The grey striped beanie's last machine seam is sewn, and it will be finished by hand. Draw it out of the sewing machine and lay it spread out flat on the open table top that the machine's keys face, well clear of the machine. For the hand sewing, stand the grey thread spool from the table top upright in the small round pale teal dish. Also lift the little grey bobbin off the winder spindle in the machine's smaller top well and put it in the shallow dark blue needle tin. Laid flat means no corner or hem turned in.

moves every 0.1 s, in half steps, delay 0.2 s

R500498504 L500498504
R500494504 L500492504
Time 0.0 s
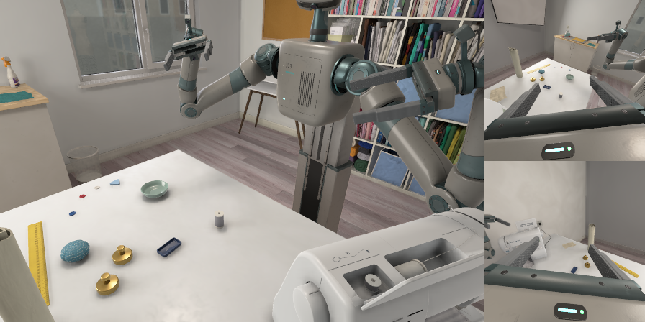C527 R449539493503520402403526502128e434604586 L558545408411534530521472594128e633604399

R500480504e500484498 L500480504e500482500
R502462504e500466498 L502462504e500464498
R502444504e498448496 L502444504e500446498
R502438504e496440496 L502438504e502440496
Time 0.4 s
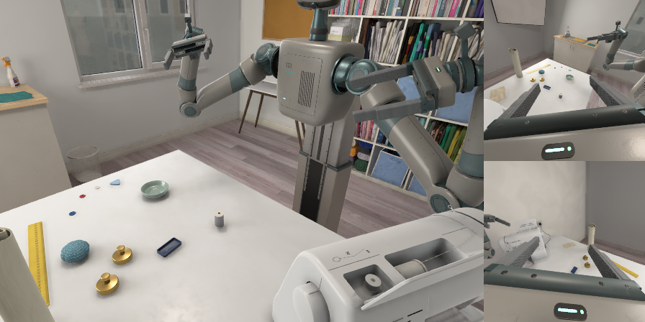C527 R449535493503520402403526502128e434601586 L558541408411534530521472594128e634601399

R502438504e496442496 L500438504e502440496
R500446502e500448500 L500446502e500446498
R500452502e504456502 L500452502e498454502
R500464504e510466503 L500462502e495464507
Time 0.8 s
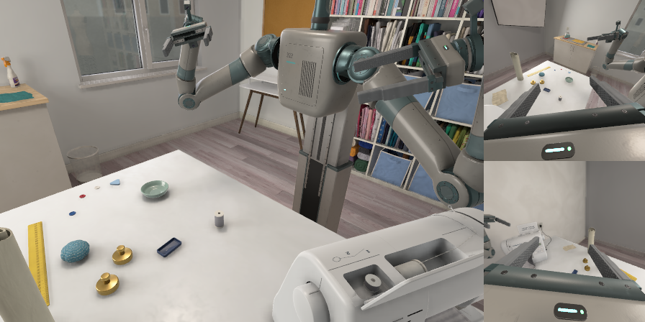C527 R450524493503520402403526502128e433590585 L558530408411534530521472594128e634591398

R500478504e509482505
Re506496501
hold
hold
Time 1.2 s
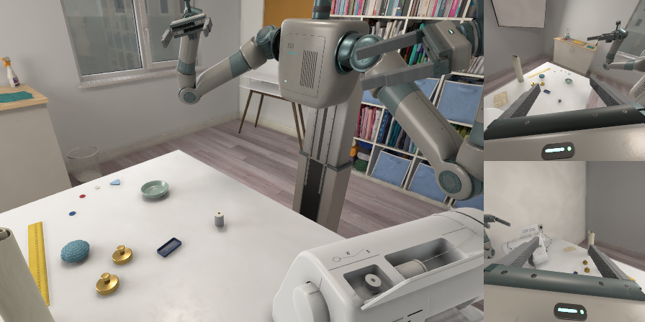C527 R449521493503520402403526502128e434586586 L558527408411534530521472594128e633586399

hold
hold
R503516492504500502497 L500518500499498494497e519502510
R503538475508502501491 L495542494497496488492e536504520
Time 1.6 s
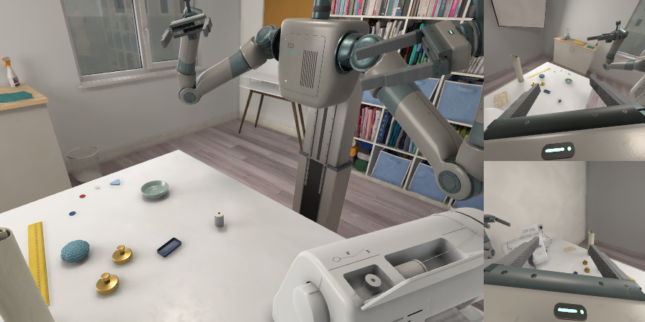C527 R449521493503520402403526502128e434586586 L558527408411534530521472594128e633586399

R503568455516504502500 L490576485496494480500e546512529
R504588441522504502495 L486598479495492476494e557510538
R504602431526504501500 L483614476495490470500e550512537
R506606429526504501494 L483620476494490468494e544510535
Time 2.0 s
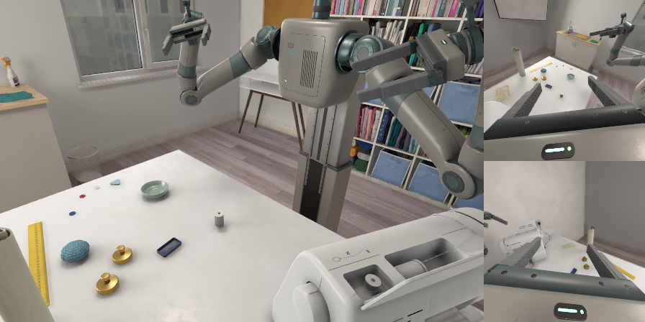C527 R450533484501530405403524506114e436589583 L556541405415545526514472595114e640588404

R510610430527504503500 L485622477494490468500e550500533
R513610434527504503493 L486624479494490468494e548496531
R517612438527506503500 L488624481494490466500
R521612439527506503494 L490622485492490467493
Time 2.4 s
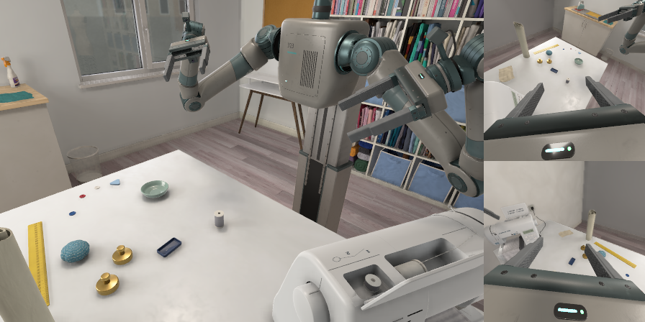C527 R451553471499545411403522512101e439594575 L553563401424562520503473596102e649589410

R526614443528506503500 L493624489492490467500
R530612446528504503494 L495624492492488467494
R539612453528504503500 L498624498494488464500
R546614459528504503493 L500624504494488464493
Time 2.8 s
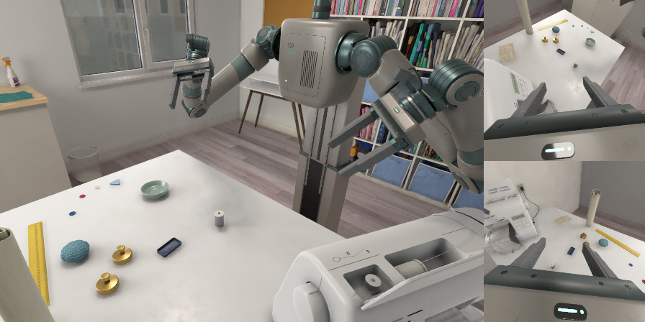C527 R455571461496558419403518518089e444598566 L551583398435575514493477597089e653590413

R551616466528506503500 L505624511492488463500
R551616470528506503494 L508624517492488463492
R554616476528506503500e522514465 L515620523492488461500
R554616482528504503493e509500471 L519616530493486458492
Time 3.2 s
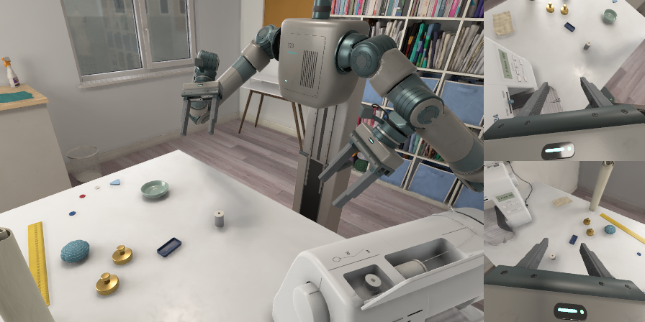C527 R463592454492571430404513524076e450603558 L552606399453588506482483597074e654589414

R555616488528504503500e495488472 L526608537491486459500e487476473
R556618494530504503494e490480469 L531604541492486461493e485486477
R556618498530504503500e490476463 L534602534487488473500e505504508
R554616496528504501497e500484460 L535602522483488490500
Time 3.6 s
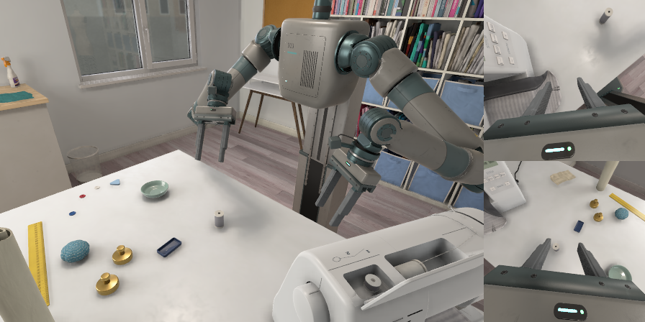C527 R473613450489583445404506528063e451602553 L556626404476597499471494595059e652587411

R543614489522504502500e516502466 L527590507481492510500
R528608483516504500500 L521572492479496527497
R510590479 L514554482479500532500
R500568480504500500500 L512540483481500530500
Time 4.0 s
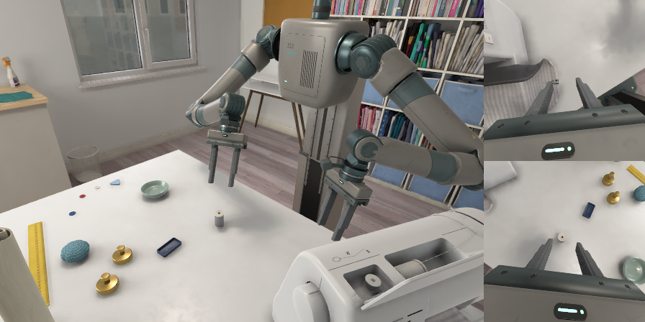C527 R481634448486590458405500532060e452602547 L560643406476596487465503594056e660591422

R494540487 L507522487
L501508494493500509500
hold
hold
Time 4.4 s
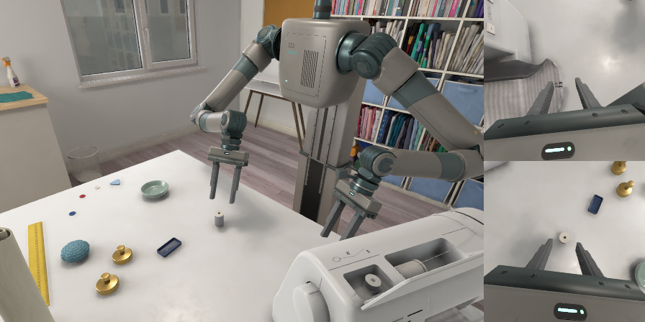C527 R480643445486591460405500532060e455604546 L562648403463591480465507593056e670592434

hold
hold
hold
R501496506 L500496504
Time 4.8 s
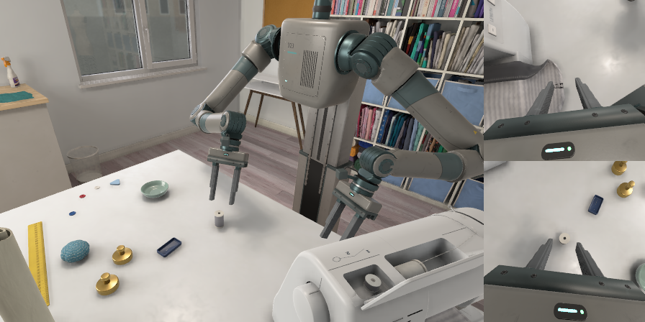C527 R480643445487591460405500532060e455604546 L562648403463591480465507593056e670592435

R501496506 L501496506
R501496506
hold
hold
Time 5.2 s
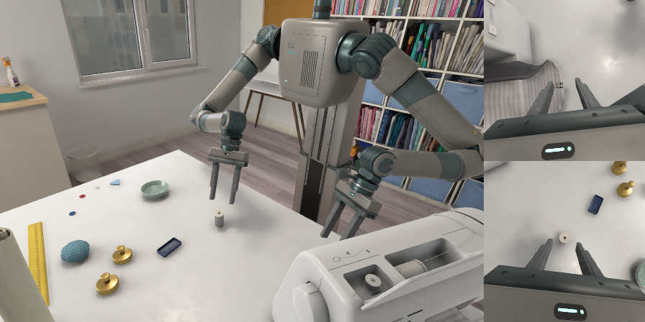C527 R481643445487591460405500532060e455604547 L562648403463591480465507593056e670592435

L502510496
L503524488500500500496
L504540477
L503548475
L502550480
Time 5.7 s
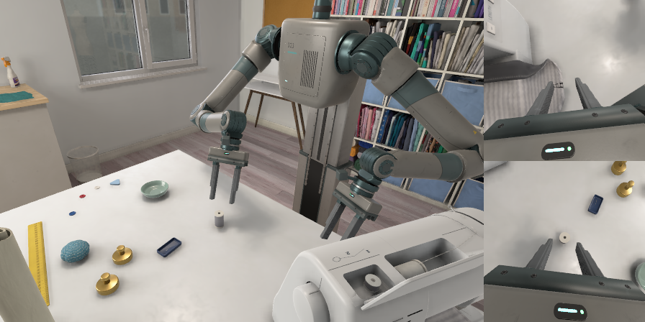C527 R481643445486591460405500532060e455604547 L562651402463591480465507593052e670592435

L502546486
L501538492
L502530496
L502518500
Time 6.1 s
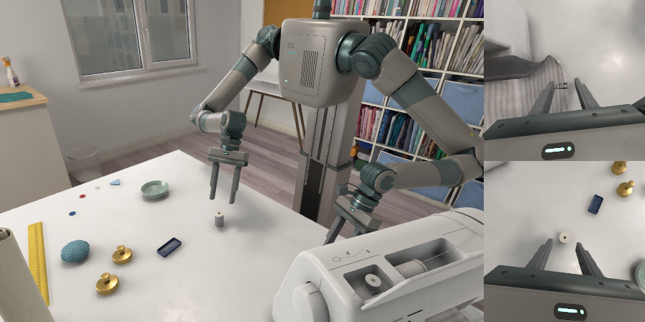C527 R481643445486591460405500532060e455604547 L563661398463591480465506593052e669595437

hold
hold
L502502502500500500460
L502502502500500500460
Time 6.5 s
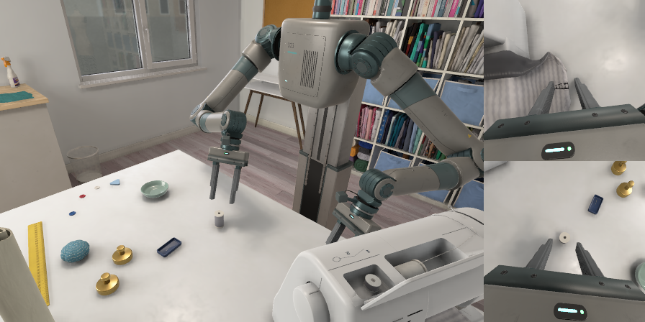C527 R480643445486591460405500532060e455604547 L563663397463590480465506593052e668596438

L502500500498500498460
L500500500498498500484
hold
L500500504500500500500
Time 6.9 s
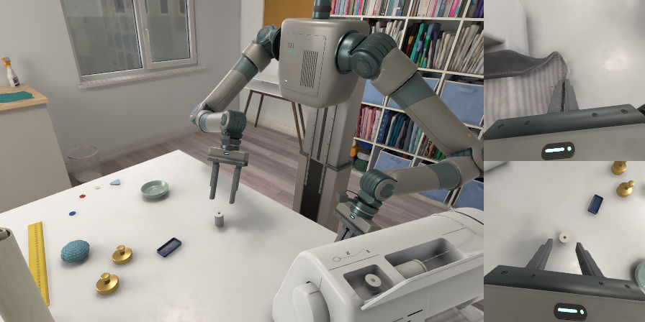C527 R481643445486591460405500532060e455604547 L563663397463591479465507593001e668596438

hold
hold
hold
hold
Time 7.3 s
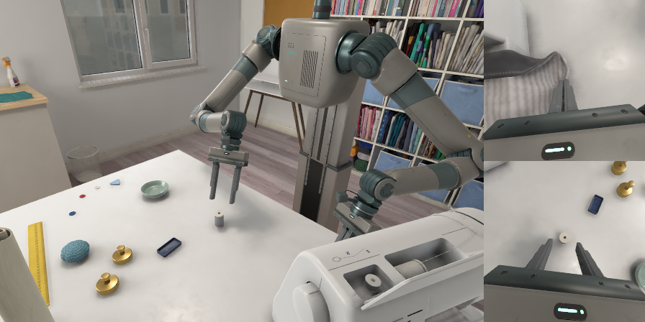C527 R481643445486591460405500532060e455604547 L563663397463590479465507593001e668596438

R498512496500500500496
R497526488
R494542483500500500496
R494548479
R494548481
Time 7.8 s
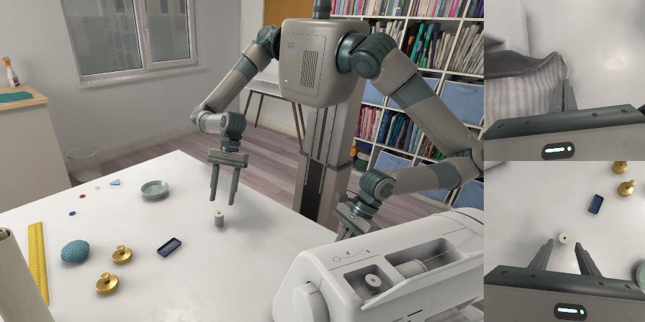C527 R480647443487591460405500532052e456605546 L563663397463590479465507593001e668596438

R494542483
R494536487
R495530489
R497520494
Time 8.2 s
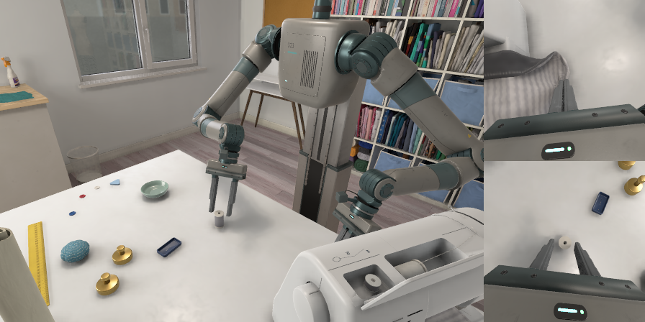C527 R479655440487591460405500532052e458607545 L563663397463590479465507593001e668596438

hold
hold
R500498502500500500495
hold
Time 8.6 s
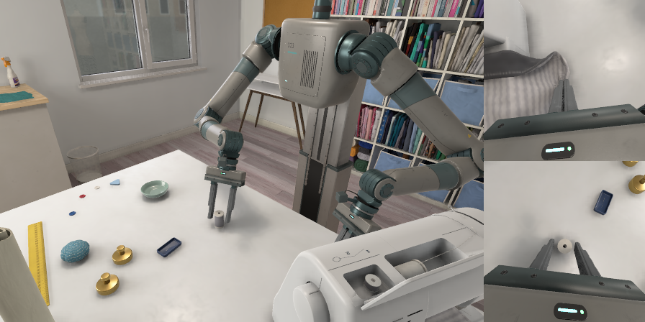C527 R478658438486591460405500532052e459607545 L563663397463590479465507593001e668596438

R500498502500500500495
R500498502498500500495
R500498502498500500495
R500498504500500500495
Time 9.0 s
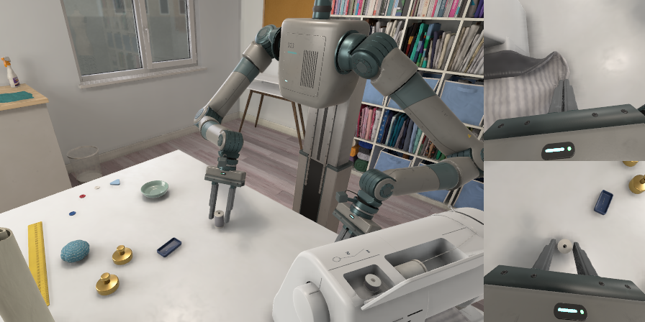C527 R478658438486591460405500532042e459607545 L563663397463590479465507593001e668596438

R500498504500500500495
R500498502500500500495
R500498502500500500495
R500498502500500500495
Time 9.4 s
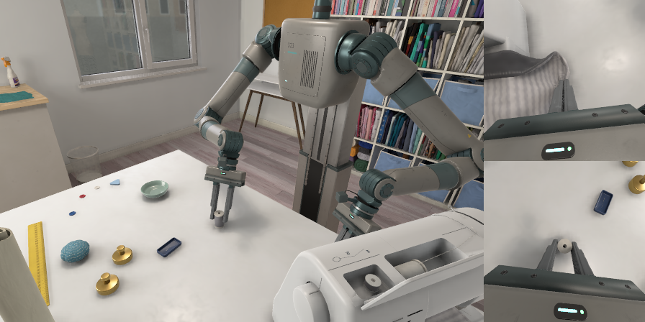C527 R478658438486591460405500532032e459607545 L563663397463590479465507593001e668596438

hold
R500498502500500500495
hold
R500498502500500500504
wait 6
R500478502 L492494521501498494500
R498454502 L481486542503498488500
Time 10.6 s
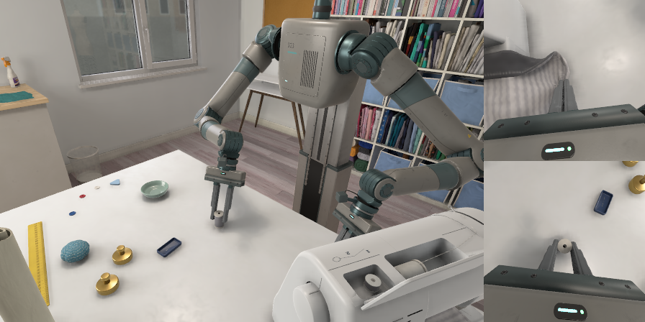C527 R478658438486591460405500532032e459607545 L563663397463590479465507593001e668596438

R489422509500504500500 L465476568504496481500
R472408523500506500500 L453468586504492477500
R445424546500514500500 L440468595506488481500
R419452565500518500500 L430472598507484487500
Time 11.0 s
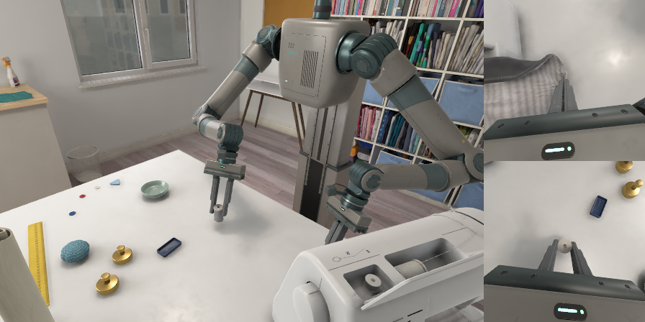C527 R476645440485591460406500534032e456604544 L557659409474594480463509592001e660603436

R404478579500524500500 L422480593508480497500e388584523
R400490582500524500500 L417486588507476507500e401566519
R410496574500522500500 L422492573506474513500e424550525
R421496563500520500500 L430498558504476518500e447530514
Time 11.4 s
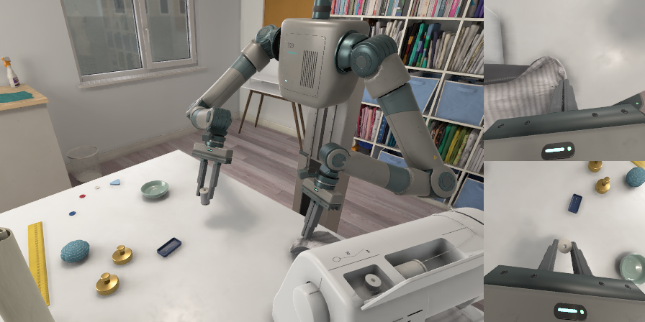C527 R459641453480591462411500546032e449601555 L543656425477595480451506587001e641617439

R432496556500518500500 L435500549504478520500e463494460
R441498549500516500500 L444502542504482518500e467462403
R448498542500514502500 L450500536504486514500e457442370
R452498538500512502500 L455502533505490509500e443434367
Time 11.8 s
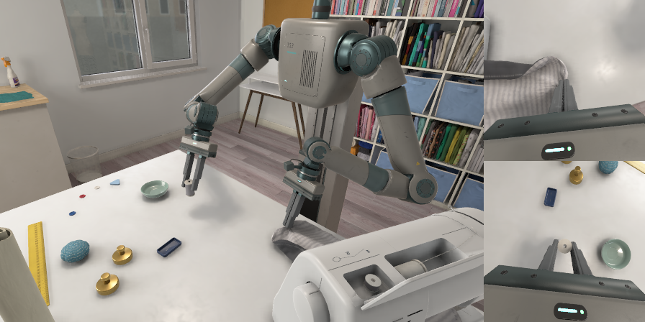C527 R448641462477591464416500555032e445600566 L532656433471593478441500581001e632619434

R454498537500510502500 L458502535505490509500e427426369
R449498544500512500500 L456502539507490509500e408426377
R438496553500516500500 L445502546507490509500e386438400
R424496563500518500500 L434502554509490507500e372458432
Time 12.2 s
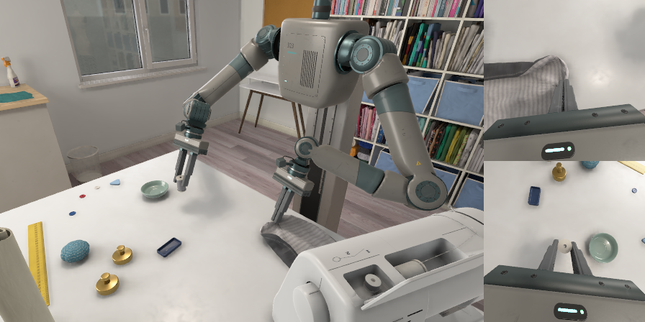C527 R439641469474591466420500561032e443598573 L524657439466591478436495576001e620607412

R411496570500522500500 L419500563509490507500e373492476
R404496577500524500500 L411500570509492507500e381520513
R398496582500526500500 L406500577511492507500e385532533
R399494584500526500500 L404500579511494505500e388534545
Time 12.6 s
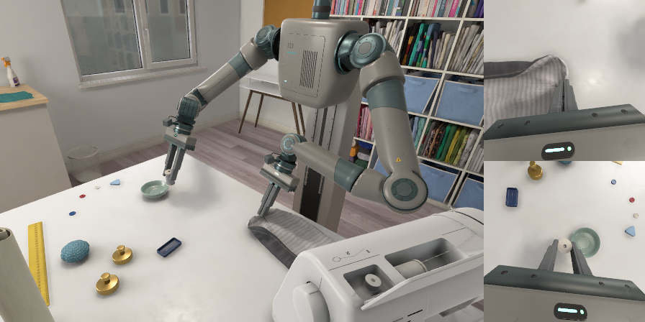C527 R422640482470591470430500572032e440595584 L509657450463591481431487571001e598604406

R399496584500526500500 L402500577511494505500e393534552
R398496582500524502500 L404500577509496505500e400532559
R396496582500524502500 L404500577509496505500e404530563
R396494582500526502500 L406500577509496505500e406522563
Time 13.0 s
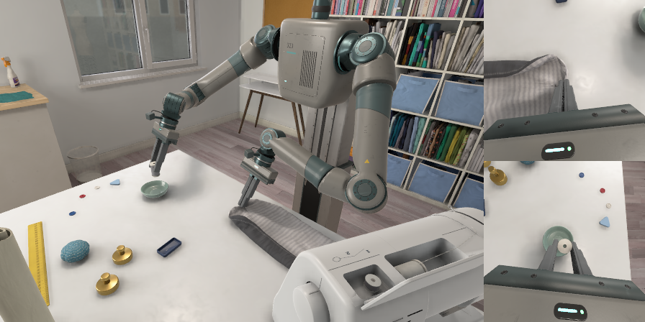C527 R406640495466591475441500580032e438591595 L493658462462591484429482568001e579611415

R400494580500526500500 L406502579e395500550
R404494577500524502500 L408502581506498503500e385480537
R419494563500520502500 L408502581504500504500e383470533
R439496549500516502500 L410504580504502504500e388468539
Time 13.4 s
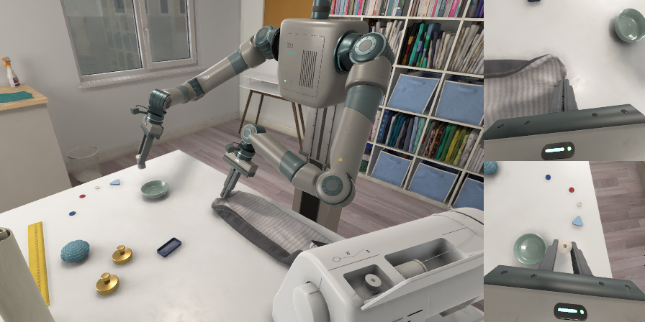C527 R388639509463591480454500589032e437586604 L476658476460591487428478566001e560612425

R467496528 L413504582e390464546
R487496513 L415504582502504502500e400468557
L415504582502504500500e398460560
L416506580502506500500e407464565
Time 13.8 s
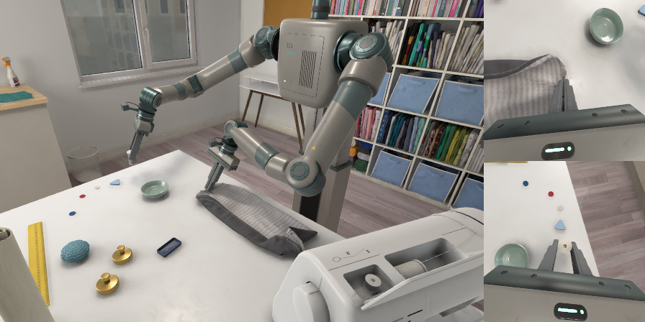C527 R379639516461590483460500592032e437584606 L458660493459591489429476567001e541606433

L427504566e424470559
L445502552e445474546
L469500532e467480526
hold
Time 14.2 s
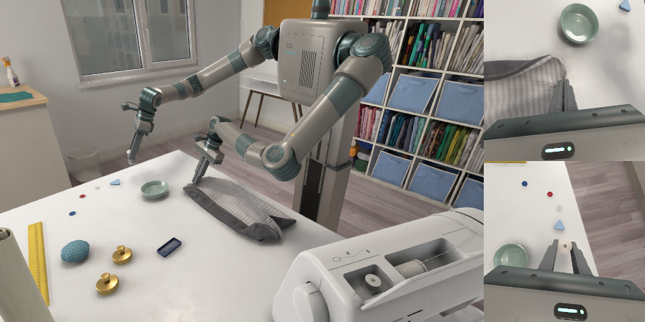C527 R379640516461590483460500592032e437584606 L446661504460591490431477568001e526601444

hold
hold
hold
hold
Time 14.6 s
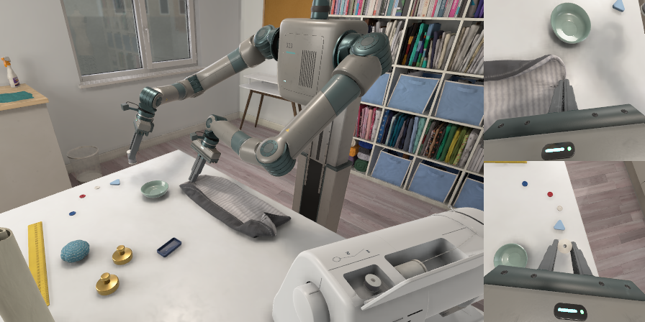C527 R379639516461590483460500592032e437584606 L444661505459591490431476568001e524599445

hold
R504496500 L504498498
R504496498
L506498495
L504498498
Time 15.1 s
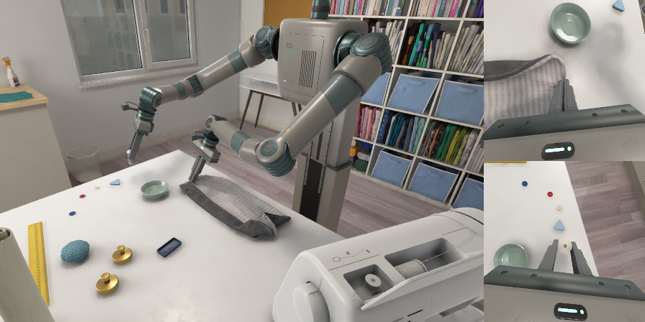C527 R379639516461590483460500592032e437584606 L444661505459591490431476568001e525599445

hold
hold
R522498498500488500500 L502498500500500502528
R542500493500476500500 L502494500500500502531
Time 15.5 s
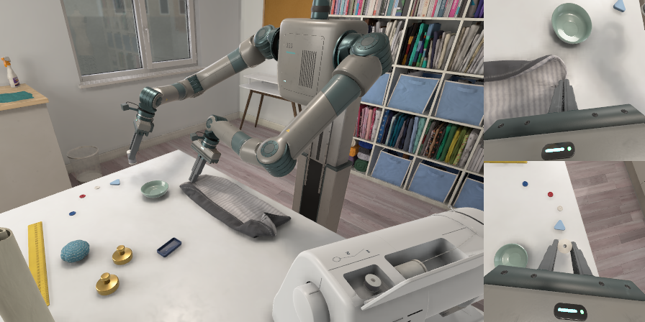C527 R379639516461590483460500592032e437584606 L445661505459591490431476568001e525599444

R561502491500464500500 L502480504500502500500
R569504488500458500500 L503462506500504500497
R575506488500454498500 L508458499496516498500
R575504488500454498500 L516466484494530497495
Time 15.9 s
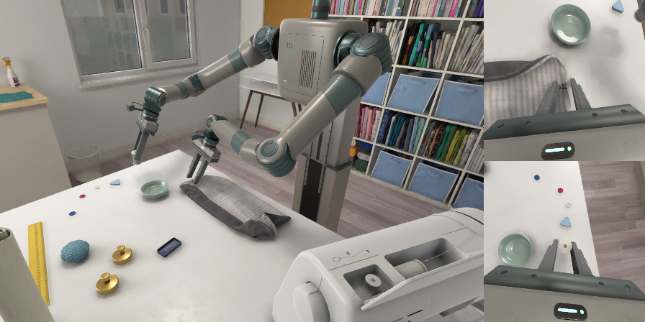C527 R388640514464590476444500583032e438583611 L445658505459591491432476569029e524598444

R575504488500452498500 L525478473491540495500
R575504488500452500500 L529486469493542495496
R575504488500452500500 L531490470493542495500
R575504488500454500500 L531492470491542495496
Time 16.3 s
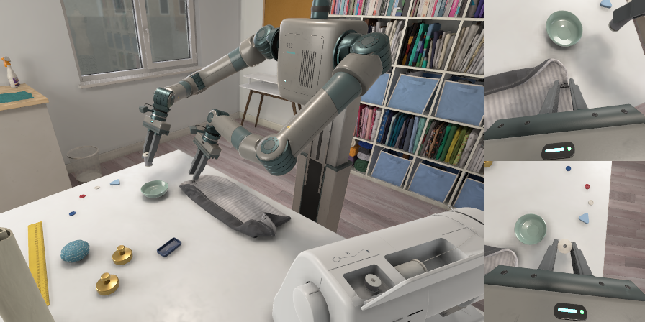C527 R402641512474591466420500560032e439582616 L448654501460591496450481584020e524593436

R575504490500454498500 L529492473491544495500
R575504488500454498500 L529494471491544495495
R575504488500454500500 L529494469493544495500e510458447
R575504488500454500500 L529492469493544495497
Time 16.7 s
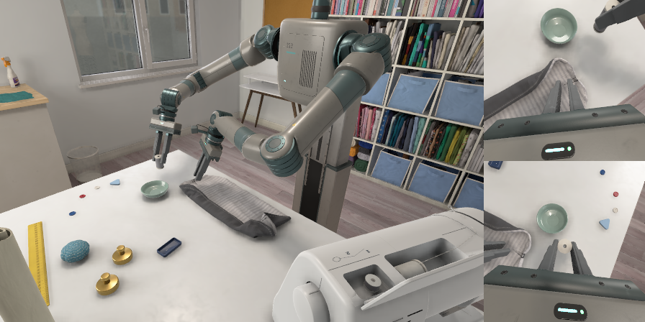C527 R415643510485591461407500535032e440581620 L453653496462592502473487596011e527588426

R575506490500452500500 L531492468491542495500
R575504490500452500500 L531492470491542495500
R575504488500452498500 L531492472491542495500
R575504488500454498500 L531494470493542495493
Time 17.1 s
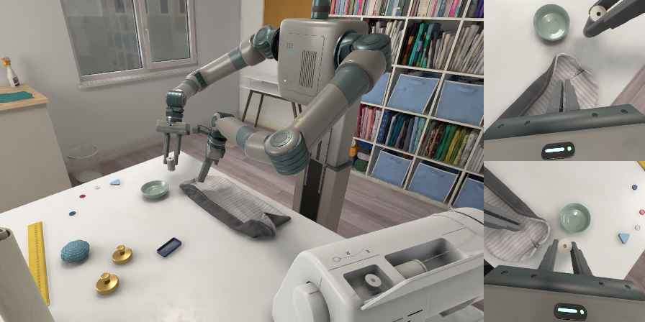C527 R426644508495591458401499511032e440580620 L457652491465594506496492600007e529581418

R575504486500454500500 L527492473493538495500
R575506486500454500500 L523496475493532495500
R576514481500454500500 L514496484496520496500
R574528476500458500500
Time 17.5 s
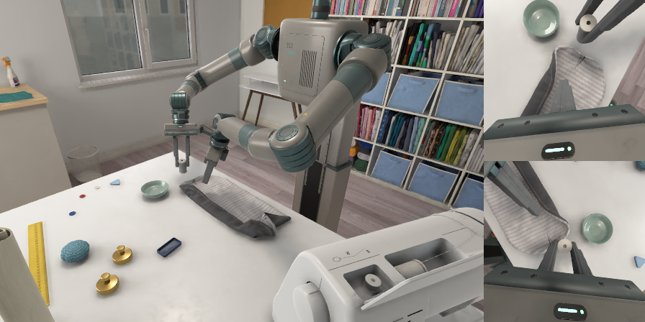C527 R439645505507591458402500482032e440581618 L462651487470595509519497598000e530575412

R559546467500472500500 L504498500500502500500
R540558463500486500500
R521556472
R510544485
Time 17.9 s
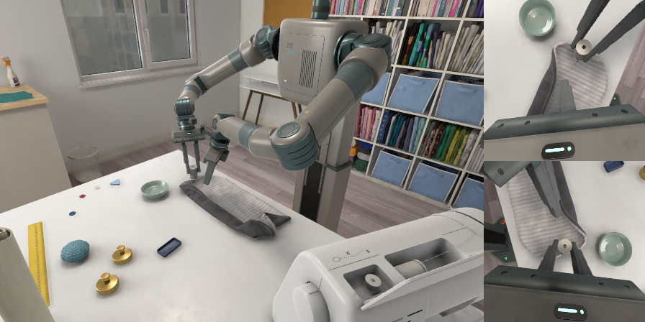C527 R449652500515591461407500463032e440586611 L462651486471595510523497597000e531574411

R504524496
hold
R502502502500500500500
hold
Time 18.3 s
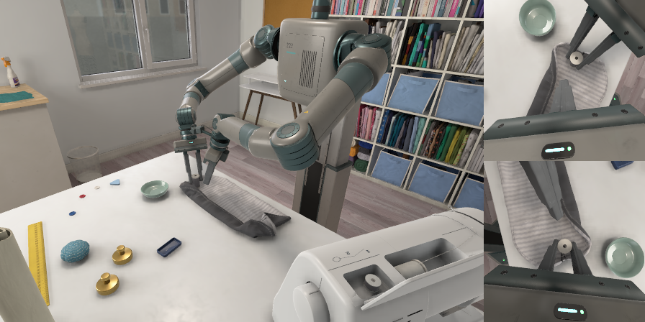C527 R450658498516590460407500463032e442589609 L462651486471595510523497597000e531574411

hold
hold
hold
R500504502 L490514503
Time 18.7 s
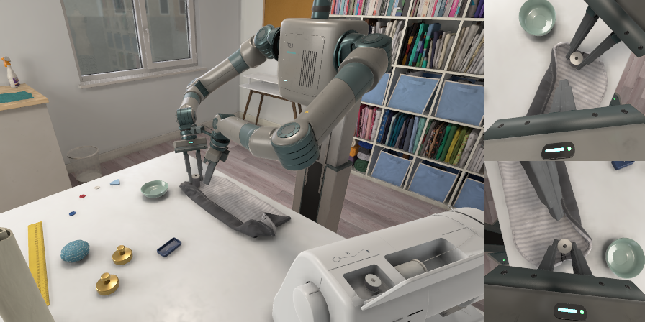C527 R450658498516590460407500463032e442589609 L462651486471595510523497597000e531574411

L479532506498500500500
L467552512496500502500e478522537
L463558510494500503500
L465548492496496502500
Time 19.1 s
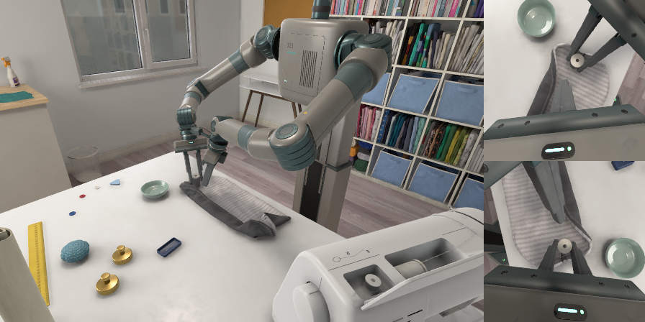C527 R450658498516590460407500463032e442589609 L458657487471595509523498597000e529576414

L470530467498492502500
L478514444498490502500
L487504433500488500500
R500504500 L498500428500488500500
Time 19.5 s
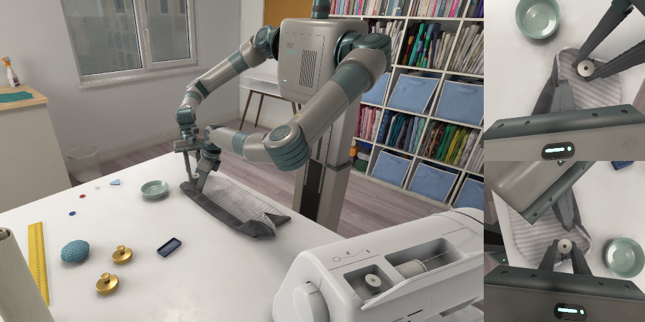C527 R450658498516590460407500463032e442589609 L453663481470595506519500598000e528578417

L510496430500488500500
L525498433500488500500
L533498436500488500500e542492457
Re496498496 L542498439502488500500e547492456
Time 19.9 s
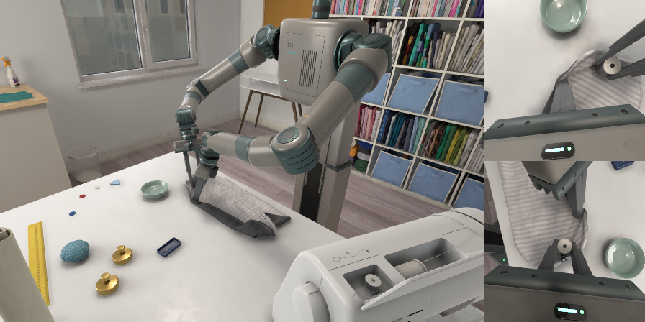C527 R450658498516590460407500463032e442589609 L454663469470595504512500599000e533577411

L546498441502486500500e550494458
L548498442502486500500e554496460
L550500444502484500500e554498464
L550500446500484500500e555498466
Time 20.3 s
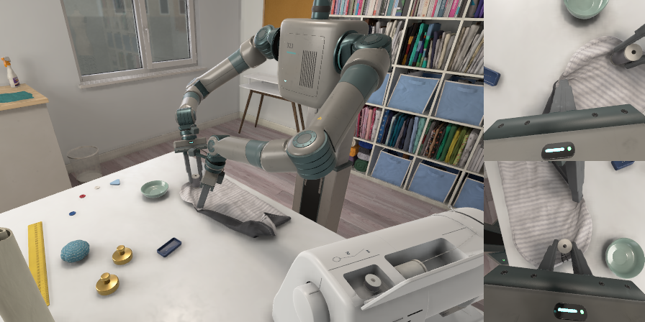C527 R450658498516590460407500463032e441589609 L462663459469595502503499600000e542576403

L553498448500482500500e555498468
L553498450502482500500e555498470
L551498448502480500500e557498470
L551498448502480500500e557498471
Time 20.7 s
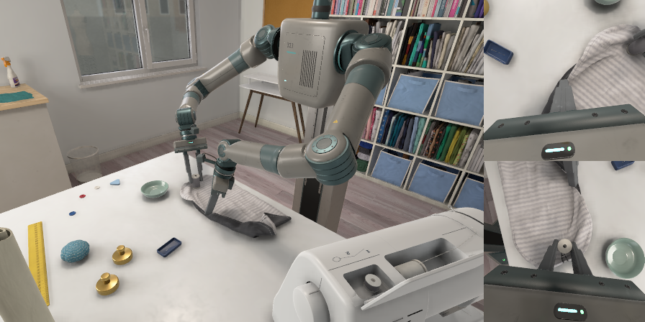C527 R450658498516590460407500463032e441589609 L470663451469595500494498600000e552576397

L553500448500478500500e555498474
L552500446500478500500
L553500448500478500500
L553500448500478500500
